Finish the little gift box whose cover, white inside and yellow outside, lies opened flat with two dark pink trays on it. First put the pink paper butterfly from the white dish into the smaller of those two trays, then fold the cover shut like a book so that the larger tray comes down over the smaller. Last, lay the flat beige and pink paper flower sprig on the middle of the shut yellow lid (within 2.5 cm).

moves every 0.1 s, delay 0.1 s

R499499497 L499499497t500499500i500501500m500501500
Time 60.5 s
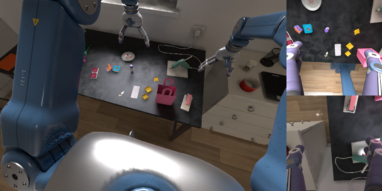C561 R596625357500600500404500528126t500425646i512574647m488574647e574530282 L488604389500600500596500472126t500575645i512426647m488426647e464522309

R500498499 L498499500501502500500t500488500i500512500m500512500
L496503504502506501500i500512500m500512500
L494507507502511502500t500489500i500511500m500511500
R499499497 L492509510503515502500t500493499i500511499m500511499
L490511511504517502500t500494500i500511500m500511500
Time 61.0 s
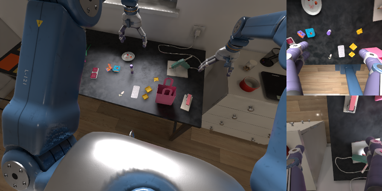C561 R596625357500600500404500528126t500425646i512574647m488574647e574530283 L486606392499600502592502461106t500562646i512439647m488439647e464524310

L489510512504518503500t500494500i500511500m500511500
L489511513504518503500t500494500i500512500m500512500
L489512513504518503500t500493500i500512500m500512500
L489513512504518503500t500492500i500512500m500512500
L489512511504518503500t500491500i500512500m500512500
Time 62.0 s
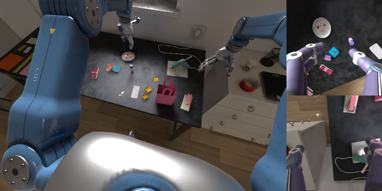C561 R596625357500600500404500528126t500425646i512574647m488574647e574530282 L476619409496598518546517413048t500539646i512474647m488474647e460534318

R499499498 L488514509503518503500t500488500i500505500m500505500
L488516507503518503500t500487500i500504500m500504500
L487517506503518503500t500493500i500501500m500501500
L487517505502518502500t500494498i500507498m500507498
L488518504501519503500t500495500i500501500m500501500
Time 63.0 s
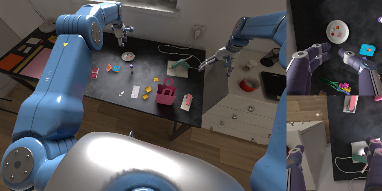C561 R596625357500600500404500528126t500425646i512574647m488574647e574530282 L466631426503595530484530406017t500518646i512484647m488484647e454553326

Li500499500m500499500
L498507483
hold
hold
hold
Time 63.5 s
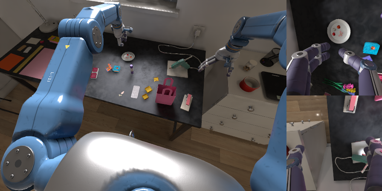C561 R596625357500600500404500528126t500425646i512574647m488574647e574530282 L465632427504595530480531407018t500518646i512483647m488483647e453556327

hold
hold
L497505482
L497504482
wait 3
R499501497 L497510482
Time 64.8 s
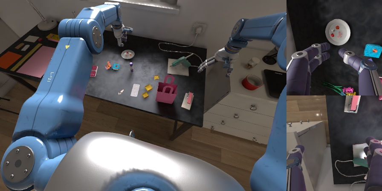C561 R596627357500600499404500528126t500425646i512574647m488574647e574529283 L465633428504595531480531407018t500518646i512483647m488483647e453555327

R499520497e504545512 L497525485e505555504
R499518497e503544512 L497523485e505553504
R499517498e503543512 L498520486e504551504
R499516498e503542512 L498517487e505548504
R499515497e503540511 L498516487500500500500e504547503
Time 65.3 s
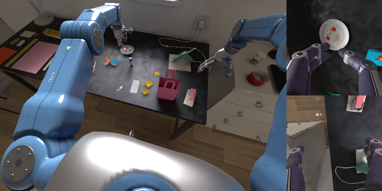C561 R596628357500600500404500528126t500425646i512574647m488574647e574530284 L465634428504595530480531407018t500518646i512483647m488483647e453557327

R499514497e503541510 L498515487e504546503
R500508498e503538510 L497509487e504543503
hold
hold
R499499497 L498501487
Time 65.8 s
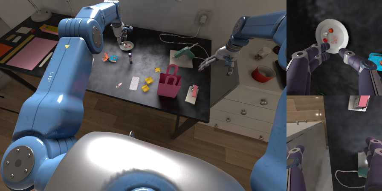C561 R596625357500600500404500528126t500425646i512574647m488574647e574530283 L465631428504595531480531407018t500518646i512483647m488483647e453556327

hold
L498501488
hold
R499499497 L499501488500499500500
hold
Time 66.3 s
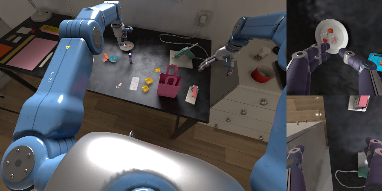C561 R596625357500600500404500528126t500425646i512574647m488574647e574531283 L465631428504595530480530407018t500518646i512483647m488483647e453556327

L499499488501499500500
L498498488
hold
hold
hold
L499505488501498499500
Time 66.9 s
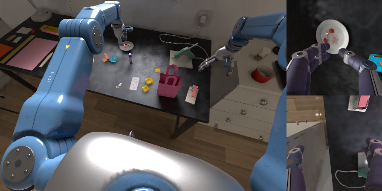C561 R596625357500600500404500528126t500425646i512574647m488574647e574530283 L466631428504595531481532407018t500518646i512483647m488483647e453556327

L501508489503497498500
L503511490504494497500
L505515492504492497500
L505520493504493497500
L503523493503495498500
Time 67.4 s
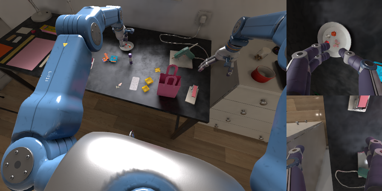C561 R596625358500600500404500528126t500425646i512574647m488574647e574530283 L468634429505592538490538408018t500518646i512483647m488483647e454553327

L500520492501497499500
L499516490
L498510487
L497506484498500500500
L497502482496500500500
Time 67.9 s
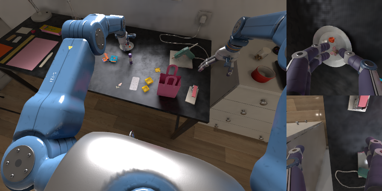C561 R596625357500600500404500528126t500425646i512574647m488574647e574530283 L469642430505591542496542409018t500518646i512483647m488483647e455557327

L497503480495500501500
L497502478495500501500
L497502476494500501500
L497501475494499501500
L497502474493499501500
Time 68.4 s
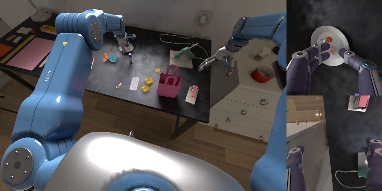C561 R596626357500600500404500528126t500425646i512574647m488574647e574530283 L469642425505593537495537407018t500518646i512483647m488483647e454551326

L497502475493500501500
L497501477494500501500
L498500481495500501500
L498499485496500501500
L498499487496500501500t500501500
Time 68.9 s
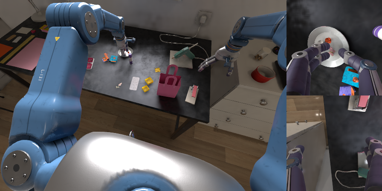C561 R596625357500600500404500528126t500425646i512574647m488574647e574530283 L468642414503596526495526404017t500517645i512483647m488483647e454545324

L498498490
L498492495499500500500
L498486499499502500500
L497488500498506501500
L496493501497510502500
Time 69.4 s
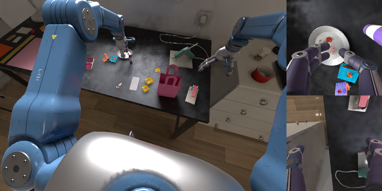C561 R596625357500600500404500528126t500425646i512574647m488574647e574530283 L468640411503598522493522403018t500518645i512483647m488483647e453543324

L496498500496513502500
L495501497495515502500
L495501495495514502500
L496502493496511502500
L496503491496508502500
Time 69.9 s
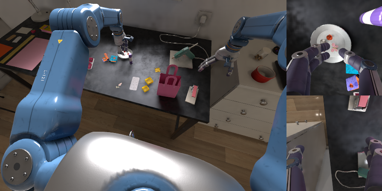C561 R596625357500600500404500528126t500425646i512574647m488574647e574530283 L467638413504599514470514406018t500518645i512483647m488483647e453549326

L497503490497506501500
L497504489
hold
hold
hold
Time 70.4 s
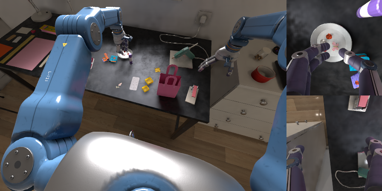C561 R596625357500600500404500528126t500425646i512574647m488574647e574530283 L466639413504599511461512409018t500518645i512483647m488483647e453553327

hold
L498504488
L498505488
hold
hold
L498504488
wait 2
L497506487
L497508487498500501500
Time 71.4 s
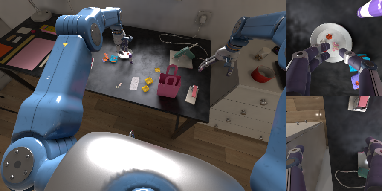C561 R596625357500600500404500528126t500425646i512574647m488574647e574530283 L466639413504599511461512408018t500518645i512483647m488483647e453553327

L497508488
L497509488
L497508488
L498508487
L498508487498500500500
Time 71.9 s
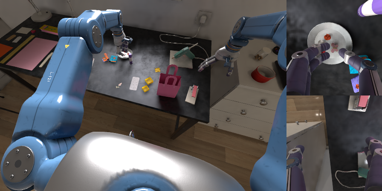C561 R596626357500600500404500528126t500425646i512574647m488574647e574530283 L465642413503599510461511408018t500518645i512483647m488483647e453555327

L498508487
L498507487498499501500
L498506487
L498503486499500500500
hold
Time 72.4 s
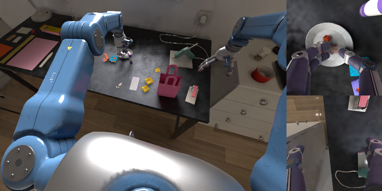C561 R596625357500600500404500528126t500425646i512574647m488574647e574530283 L466644413503599510462510408018t500518645i512483647m488483647e454558328

hold
hold
hold
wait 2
L497503488
L497503489498499501500
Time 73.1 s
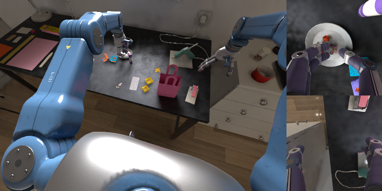C561 R596625357500600500404500528126t500425646i512574647m488574647e574530283 L466643413503599510461511408018t500518645i512483647m488483647e453556327

L498504488
L498506487
L498503486
hold
hold
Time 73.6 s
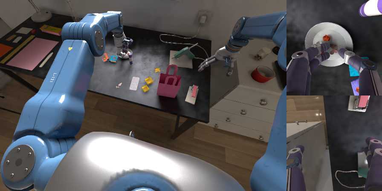C561 R596625358500600500404500528126t500425646i512574647m488574647e574530283 L465644413502600509462510408018t500518645i512483647m488483647e454559328

hold
hold
hold
hold
hold
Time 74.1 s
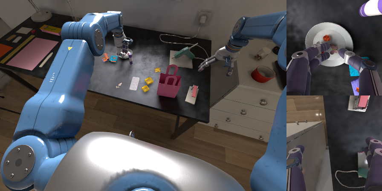C561 R596625357500600500404500528126t500425646i512574647m488574647e574530283 L465644413502600509462510408018t500518645i512483647m488483647e454558328

L498504488t500496501i500505500m500505500
L498505488t500496500
Lt500495500i500505500m500505500
L498506487t500495500i500506500m500506500
Lt500495500i500506500m500506500
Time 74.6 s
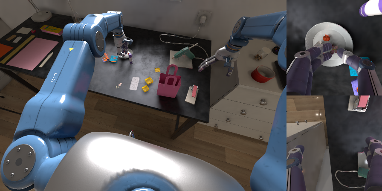C561 R596625358500600500404500528126t500425646i512574647m488574647e574531284 L465644414502600509462509408009t500514645i512488647m488488647e454559328

Lt500496501i500506500m500506500
Lt500496500i500506499m500506499
L497505487499500500500t500495500
Lt500497498
Lt500494497i500505498m500505498
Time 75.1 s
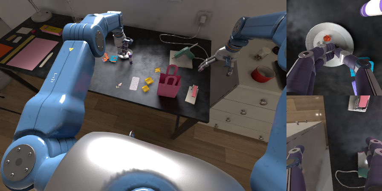C561 R596625358500600500404500528126t500425646i512574647m488574647e574531284 L465644414503599510462510408000t500509646i512493647m488492647e454559328

Lm500506497
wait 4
L498504486
hold
L497503486
L497502486
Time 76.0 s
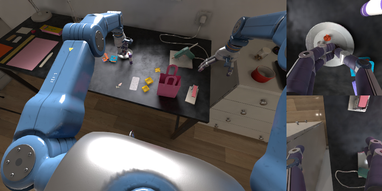C561 R596625357500600500404500528126t500425646i512574647m488574647e574530283 L466644414503599510462510408000t500509646i512494647m488493647e454559328

L497498485
L498492484
L498486483
L497485483499500500500
L497491485
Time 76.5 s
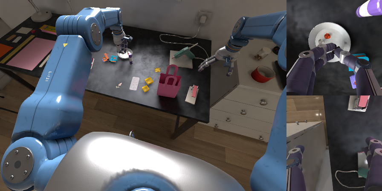C561 R596625357500600500404500528126t500425646i512574647m488574647e574530283 L465638413503599511462511408000t500509646i512494647m488493647e453553327

L498501487
L498505488
hold
hold
L499502487499497500500
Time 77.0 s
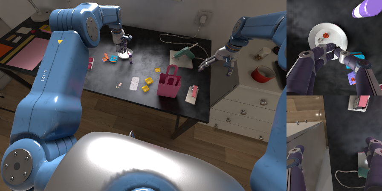C561 R596626357500600500404500528126t500425646i512574647m488574647e574530283 L465637411503599510462511408000t500509646i512494647m488493647e452549326

L499502484500493500500
L500502478500489500500
L501501474499487500500
L501499474499486500500
L500500476498487500500
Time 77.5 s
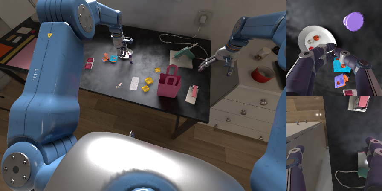C561 R596625357500600500404500528126t500425646i512574647m488574647e574530283 L466638403502600510478510403000t500509646i512494647m488493647e452541323

L500505481498489500500
L501510486499492500500
L500512492500495500500
L499510497
L499506501
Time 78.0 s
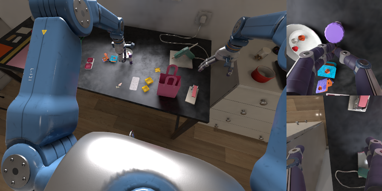C561 R596626357500600500404500528126t500425646i512574647m488574647e574530283 L467642396501600508493508401000t500509646i512494647m488493647e452537321

L499501504
L499499507501500500500
L500499509502500500500
L500499513503500500500
L500498516503500500500
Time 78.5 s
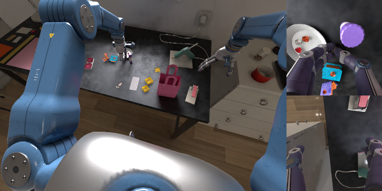C561 R596625357500600500404500528126t500425646i512574647m488574647e574530283 L467643401501600510493510401000t500509646i512494647m488493647e453541323

L500499516503499499500
L500499516503499499500
L499501512503500500500
L499502507
L499502503
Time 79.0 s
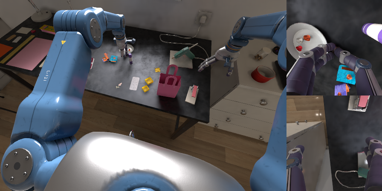C561 R596625357500600500404500528126t500425646i512574647m488574647e574530283 L468644411501599514493514401000t500509646i512494647m488493647e455550326

L499500500
L498496495
L498493490500500500500
L497494489
hold
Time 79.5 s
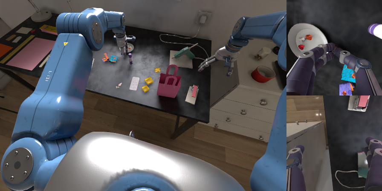C561 R596626357500600500404500528126t500425646i512574647m488574647e574530283 L468642413502599516493516402000t500509646i512494647m488493647e455552326

hold
L498503492
hold
R499495497e504520512 L499498491e505526506
R499489497e504514512 L498492491e505519506
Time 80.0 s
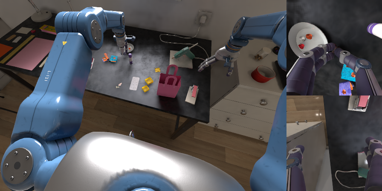C561 R596626357500600500404500528126t500425646i512574647m488574647e574530283 L468641413502599516493516401000t500509646i512494647m488493647e455551326

R499483497e504507512 L498486491e505513506
R499478497e504503512 L498482490e505509506
R499473497e503500511 L498478489e505506506
R499472497e503500511 L498477489e505505505
R499475497e504502512 L497480489e505508506
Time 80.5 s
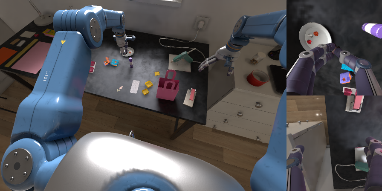C561 R596624357500600500404500528126t500425646i512574647m488574647e574531283 L468640413502599516493516402000t500509646i512494647m488493647e454551325

R500479498e504505513 L497485489e505512507
R500480498e504505513 L498486489e506513507
R499481498e504505513 L498486489498500501500e506513507
R499480497e504505513 L498485488e506513507
R499480497e504506513 L498486488498500500500e506514507
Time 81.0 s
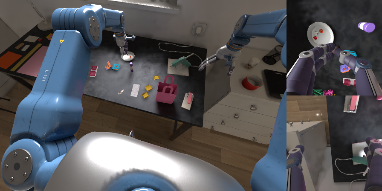C561 R596624357500600500404500528126t500425646i512574647m488574647e573530282 L468640412501599516493516402000t500509646i512494647m488493647e454550325

R499481497e504507514 L497488488e505515508
R499481498e504506514 L497487488e505514508
R499481498e504506514 L497488487e506513507
R499480497e504506514 L498487487497499501500e506513507
R500480497e504505514 L498487486e506514508
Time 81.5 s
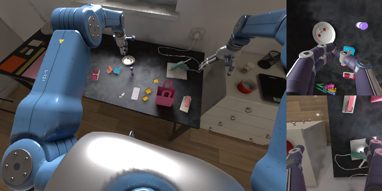C561 R596624357500600500404500528126t500425646i512574647m488574647e573530282 L468640412502599516493516402000t500509646i512494647m488493647e454549325

R500483497e505506515 L498491486e506515508
R499490497 L497499485
hold
hold
hold
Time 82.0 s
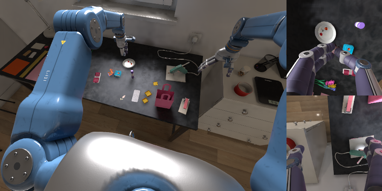C561 R596625357500600500404500528126t500425646i512574647m488574647e574530282 L468642412501599516493516401000t500509646i512494647m488493647e454550325

hold
hold
L489510485
L479513484
L468517483496499500500
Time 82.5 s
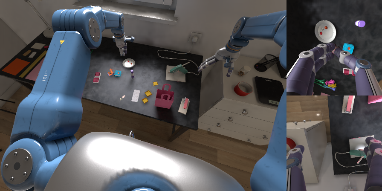C561 R595625357500600500404500528126t500425646i512574647m488574647e573530282 L465642412501599516493516401000t500509646i512494647m488493647e453549325

L460519483
L455521482496499501500
L452520482496498501500
L451520482496498501500
L451520483496498501500
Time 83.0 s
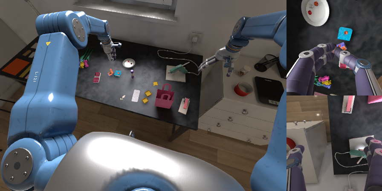C561 R596625357500600500404500528126t500425646i512574647m488574647e573530282 L446650408501599512495512401000t500509646i512494647m488493647e442551326

L451520484496498501500
L451520484497498501500
L457520484497498501500
L462522484497498501500
L469523485
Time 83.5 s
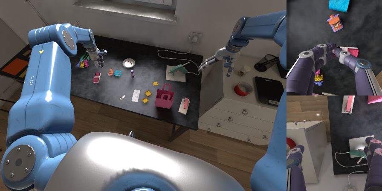C561 R596625357500600500404500528126t500425646i512574647m488574647e574530282 L420663403501600505498505400000t500509646i512494647m488493647e429561326

L476520487499499501500
L484514490499499501500
L490508492
L496502490500500501500
hold
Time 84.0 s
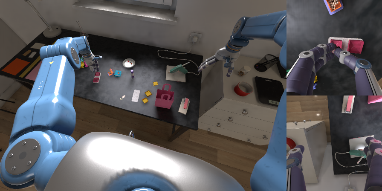C561 R596625357500600500404500528126t500425646i512574647m488574647e574530282 L410673402500600503499503400000t500509646i512494647m488493647e426576326

hold
L500495490
hold
hold
L499498490m500505498
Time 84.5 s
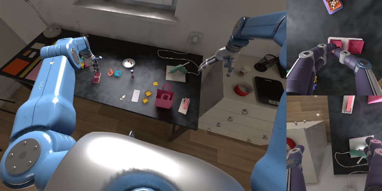C561 R596625357500600500404500528126t500425646i512574647m488574647e574530282 L410673401500600502499502400000t500509646i512494647m488493647e426576326

L498501490502500500500t500496498i500503498m500504498
L497504489504499501500
L497506489504499502500t500497499i500502499m500503499
L498506490
L499503491502500501500t500498499
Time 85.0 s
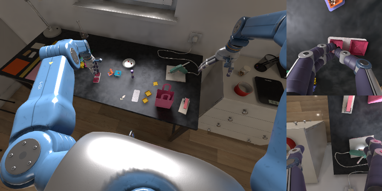C561 R596625357500600500404500528126t500425646i512574647m488574647e574530282 L409677401499600506499506400000t500509645i512494646m488493647e425576326

L499500491i500501500m500502499
hold
hold
L500495491500499500500
Lt500499500
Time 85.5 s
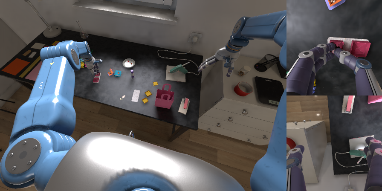C561 R596625357500600500404500528126t500425646i512574647m488574647e573530282 L409678401499600508499508400000t500509645i512494647m488493647e425577326

hold
hold
Lt500505500i500494500m500495500
L499495490t500517501i500482501m500486500
Lt500523500i500477500m500477500
